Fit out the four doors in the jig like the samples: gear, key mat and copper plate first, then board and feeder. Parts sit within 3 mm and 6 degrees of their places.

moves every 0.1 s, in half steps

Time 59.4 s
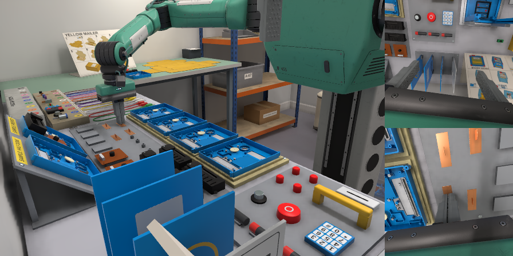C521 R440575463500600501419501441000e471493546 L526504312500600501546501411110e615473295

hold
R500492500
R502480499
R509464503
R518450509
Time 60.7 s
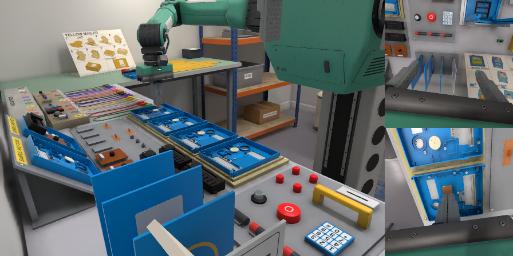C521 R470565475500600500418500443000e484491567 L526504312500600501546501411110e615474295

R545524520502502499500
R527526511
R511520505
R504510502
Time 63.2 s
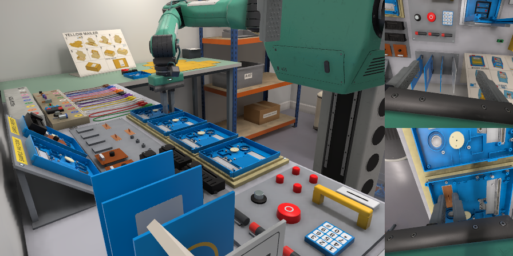C521 R478573479501600501418501443013e485494568 L526504312500600501546501411110e615474295

R497472499
R479464490
R456466482
R426476471
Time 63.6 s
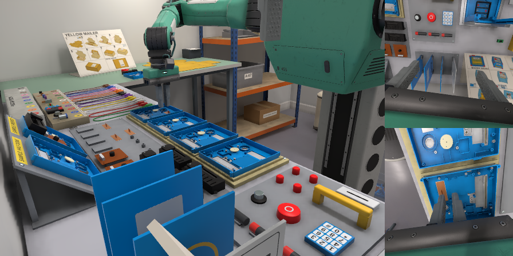C521 R473566477500600501417501444013e484492567 L526504312500600501546501411110e615474295

R409490463500502500500e464486455
R402496461e461488447
R400496460e461492440
R402498461e464494440
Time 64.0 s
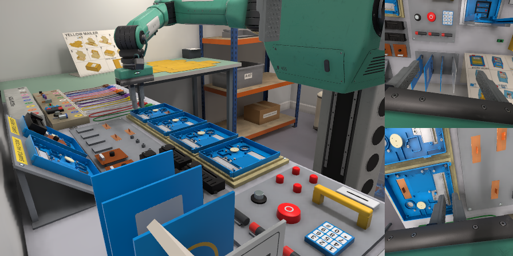C521 R454565470501600501417501444013e476489556 L526504312500600501546501411110e615473295

R403498462498502501500
R416502466
R430508473
R453514481
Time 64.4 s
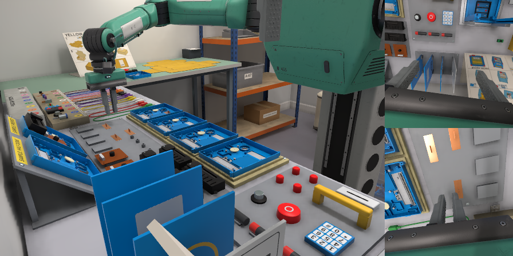C521 R432566461501600501416501445013e470490543 L526504312500600501546501411110e615473295

R474518491
R491510497
hold
hold
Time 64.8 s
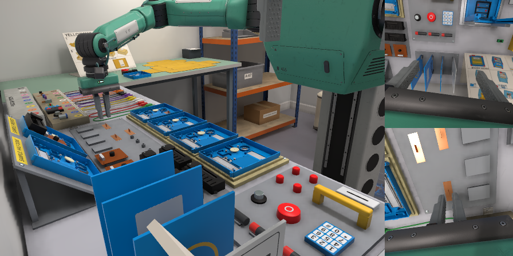C521 R429569459500600501417501445013e468491541 L526504312500600501546501411110e615474295

R501516502
R503530501501498502500
R503530501
R503520501
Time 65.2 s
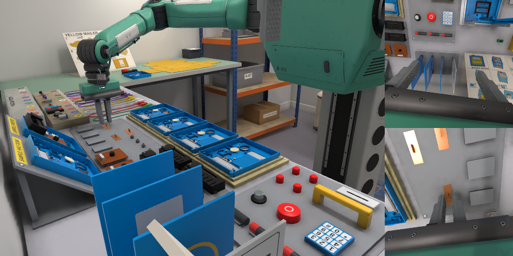C521 R429574459500600501417501444013e468493540 L526504312500600501546501411110e615474295

R502512503
hold
R501498502
R500498500500500500487
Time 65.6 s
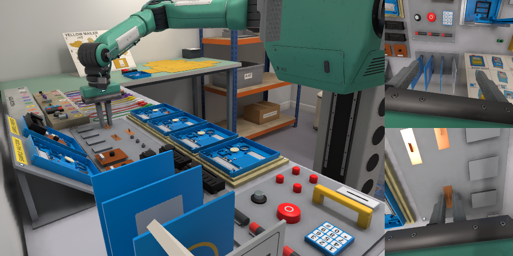C521 R429576460500600501417501444013e468494540 L526504312500600501546501411110e615474295

hold
R503498501
hold
R501496502
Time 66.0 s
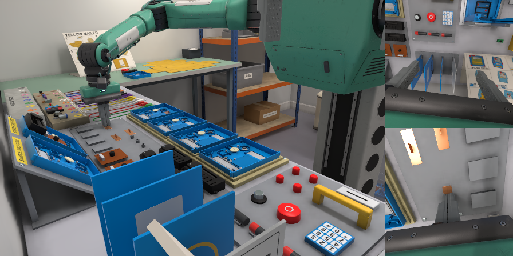C521 R429576459500600501417501444000e468494540 L526504312500600501546501411110e615474295

R501484502
R504470502
R516456499e502478503
R535448495
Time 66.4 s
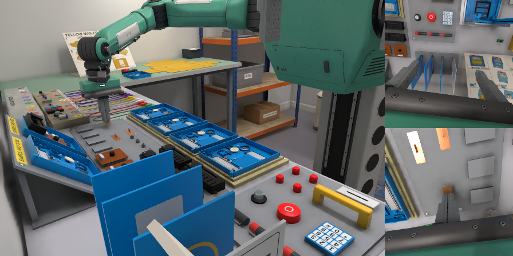C521 R430571460500600501417501444000e468491541 L526504312500600501546501411110e615473295

R565458492
R589478492
R601490491
R603496487
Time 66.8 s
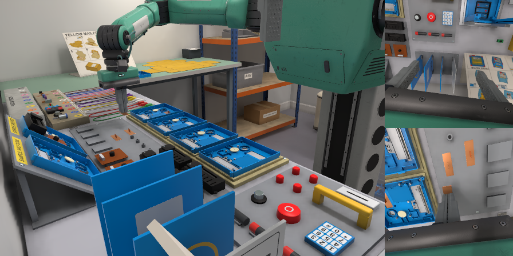C521 R445564458500600501417500444000e470489545 L526504312500600501546501411110e615473295

R603498487e500494500
R606500488e498492494
R603498487
R603500487
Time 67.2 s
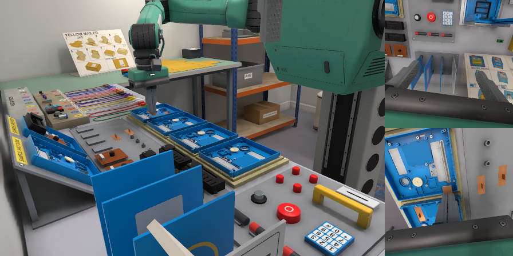C521 R470564455499600501417500444000e470488545 L526505312500600501546501411110e615474295

R601500488
R601504488
R588512490499498498500
R569522491
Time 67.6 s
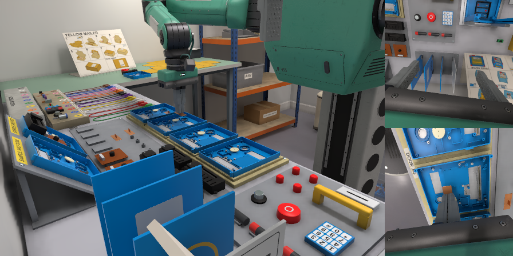C521 R491565452500600501417500444000e468489539 L526504312500600501546501411110e615474295

R543526495e489510474
R522526500
R508516502
hold
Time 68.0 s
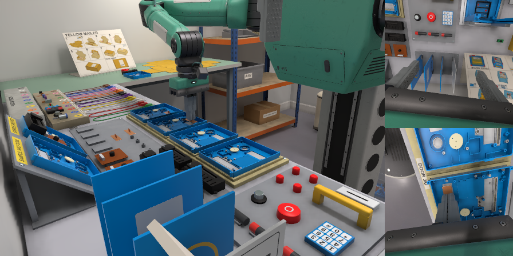C521 R497570451500600501417501444000e466491535 L526505312500600501546501411110e615473295

hold
hold
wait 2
R498498501
hold
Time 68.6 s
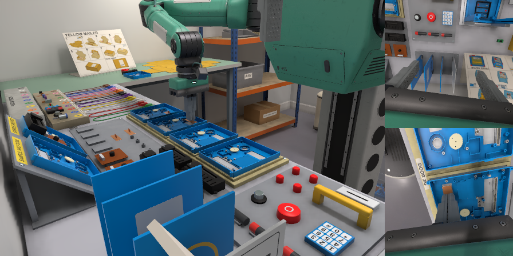C521 R497570451500600501417501444000e466491535 L526504312500600501546501411110e615473295

hold
hold
R502506503
R502512503
R501512502
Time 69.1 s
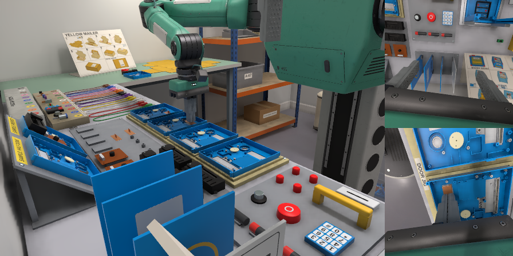C521 R497572451500600501417501444000e466492535 L526504312500600501546501411110e615473295

R501508502
R501504502
R501502502
R501502502
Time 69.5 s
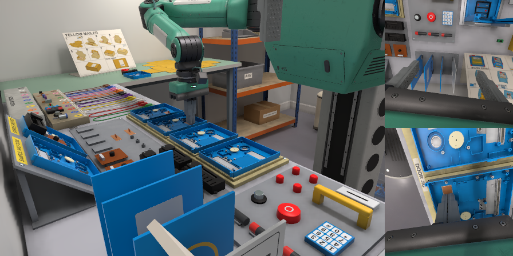C521 R497573451500600501417501444000e466493535 L526504312500600501546501411110e615473295

hold
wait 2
R501498502500500500513
hold
hold
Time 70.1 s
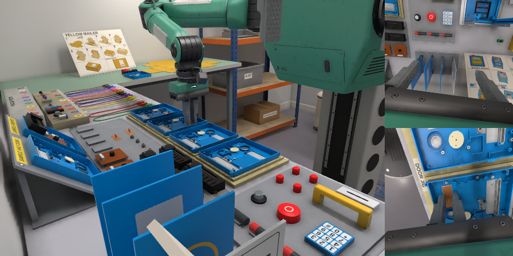C521 R497573451500600501417501444013e466493535 L526505312500600501546501411110e615473295

hold
hold
R501486502
R498474501
R483466500
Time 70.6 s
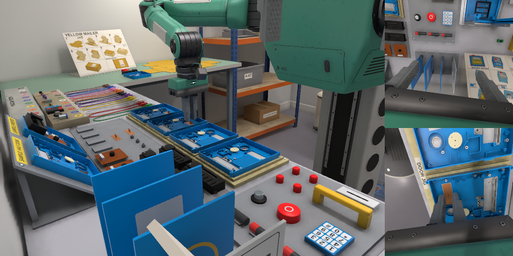C521 R496570451500600501418501443013e466492535 L526504312500600501546501411110e615473295

R459464497
R432474493e506482515
R414488491e503488505
R406496490e501496504
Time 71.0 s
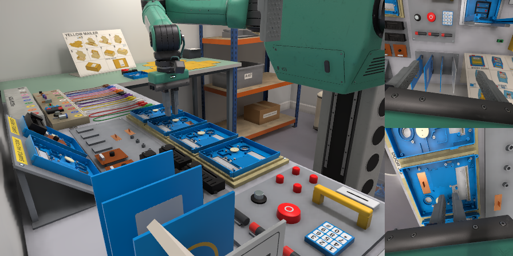C521 R480565449501600501417501444013e467488538 L526504312500600501546501411110e615473295

R404498491e499500498
R404498491e496502488
R408498490
R419504492
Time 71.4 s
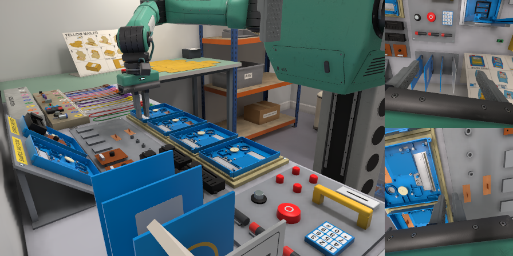C521 R459566447501600501417501444013e467488537 L526504312500600501546501411110e615474295

R432508493
R456512496
R477516499
R491510501
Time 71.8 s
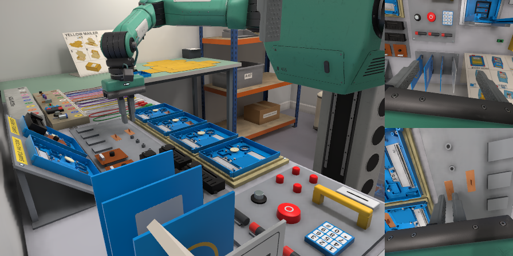C521 R451569446500600501417501444013e466490534 L526504312500600501546501411110e615474295

R498502501
hold
hold
hold
R502514499
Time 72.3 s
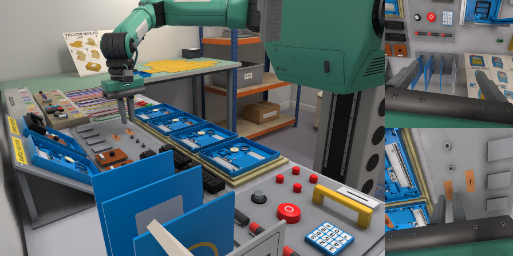C521 R450569446500600501417501444013e466490534 L526504312500600501546501411110e615474295

R502530499500498500500
R503532501
R501522502
R501510502
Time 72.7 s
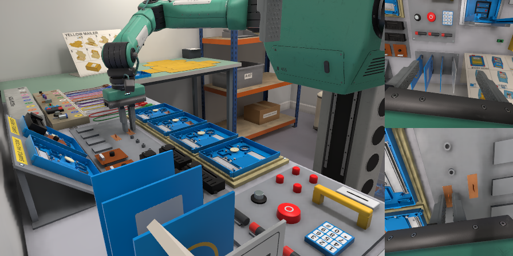C521 R451575446500600501418501443013e465493533 L526505312500600501546501411110e615474295

hold
hold
R501498502500500500487
hold
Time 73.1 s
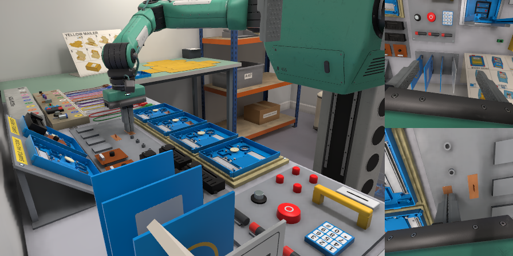C521 R451576446500600501418501443000e465493533 L526504312500600501546501411110e615474295

hold
hold
R501492502
R501478502
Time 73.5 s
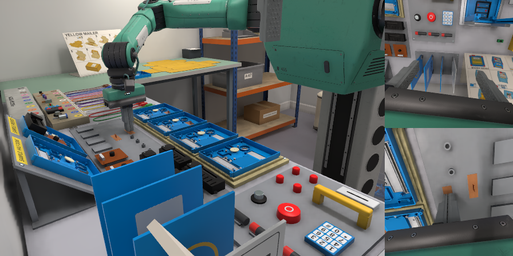C521 R451575446500600501418501443000e465493533 L526504312500600501546501411110e615474295

R509464499e501480502
R523450494e501472497
R549452486
R575468475
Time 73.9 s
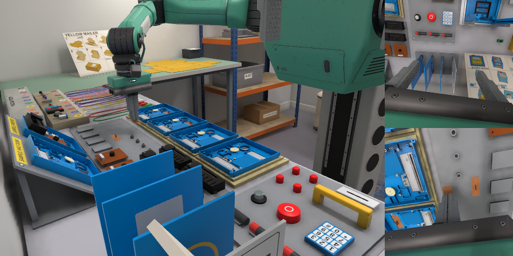C521 R456566444500600501418501443000e466488533 L526504312500600501546501411110e615473295

R592486468
R598494466
R601498467
R601500467500502500500e488494447
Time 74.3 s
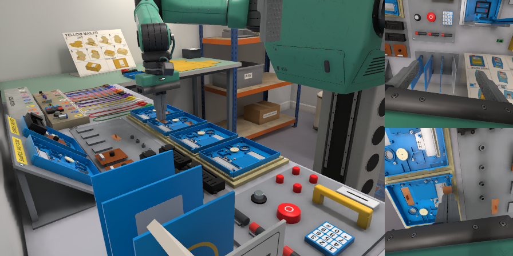C521 R479564436500600501418501443000e464488526 L526505312500600501546501411110e615473295

R601500467
R598498469
R599498468
R599502468
